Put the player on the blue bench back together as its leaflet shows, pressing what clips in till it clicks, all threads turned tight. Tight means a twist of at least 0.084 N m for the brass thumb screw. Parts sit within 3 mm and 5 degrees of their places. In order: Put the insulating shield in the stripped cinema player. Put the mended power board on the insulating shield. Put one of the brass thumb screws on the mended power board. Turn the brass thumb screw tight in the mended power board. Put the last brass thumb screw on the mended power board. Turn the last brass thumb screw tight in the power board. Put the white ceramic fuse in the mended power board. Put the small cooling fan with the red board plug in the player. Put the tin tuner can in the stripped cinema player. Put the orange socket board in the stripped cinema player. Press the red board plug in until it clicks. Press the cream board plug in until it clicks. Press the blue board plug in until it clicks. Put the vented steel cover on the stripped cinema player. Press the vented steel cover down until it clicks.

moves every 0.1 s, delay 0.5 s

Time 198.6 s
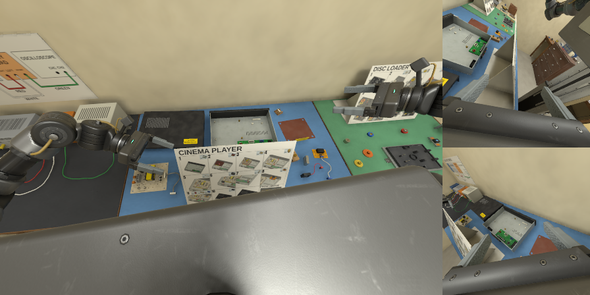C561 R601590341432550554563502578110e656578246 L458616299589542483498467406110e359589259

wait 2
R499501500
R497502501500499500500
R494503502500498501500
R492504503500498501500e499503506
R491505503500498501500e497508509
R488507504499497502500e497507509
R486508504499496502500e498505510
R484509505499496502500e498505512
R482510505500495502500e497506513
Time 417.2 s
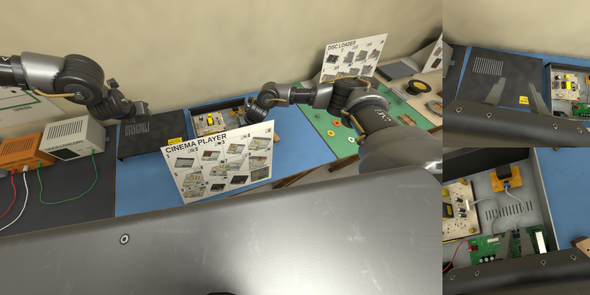C561 R534665370490592537596500526016e597578331 L422619351491582556599500516045e379528296

R500514500
hold
hold
hold
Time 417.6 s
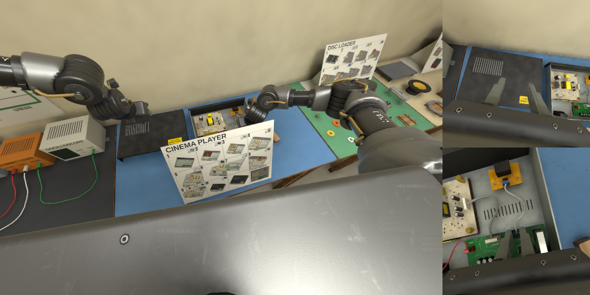C561 R534667371490592538596500526016e597580331 L422619351491582557599500516045e379528297

R500505499
R500499499
R500497499
hold
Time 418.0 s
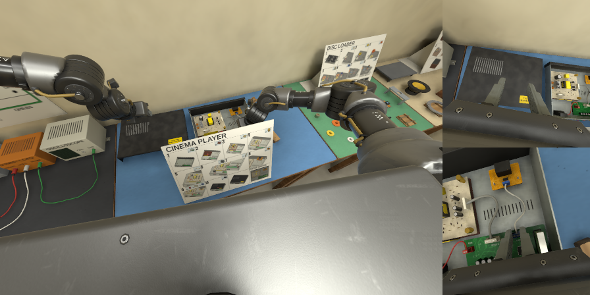C561 R534668371489592539596500527016e597580331 L422619351491582557599500516045e379528298

hold
hold
hold
hold
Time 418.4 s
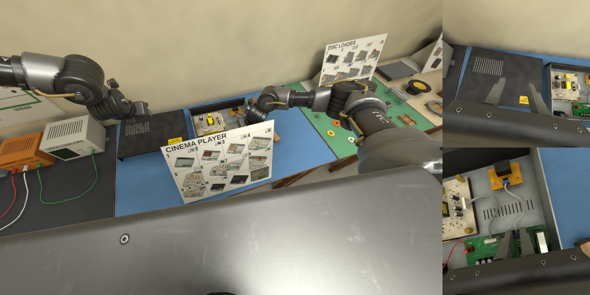C561 R534668370490592538596500527016e597580330 L422619351491582556599500516045e379528296

R500497499500500500513
hold
hold
hold
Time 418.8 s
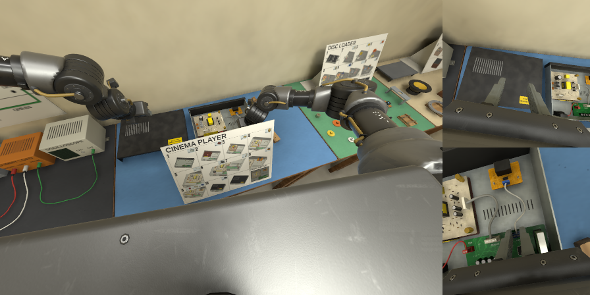C561 R534668370490592537596500527016e597580330 L422619351491582556599500516045e379528296

R501500499500500500500
R501501500
hold
hold
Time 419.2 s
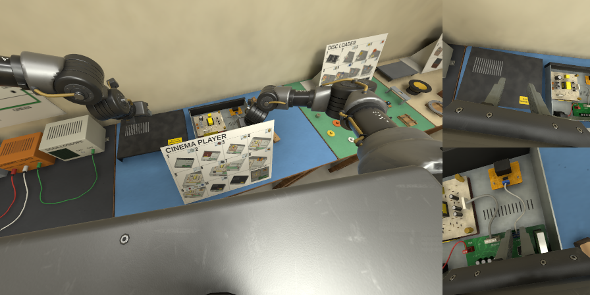C561 R534668370490592537596500527018e597580330 L422619351491582556599500516045e379528296

hold
R500488499 L487502492500500500460
R497477501 L474506485500499500460
R482475506501500501500 L462512481500498500460e463520469
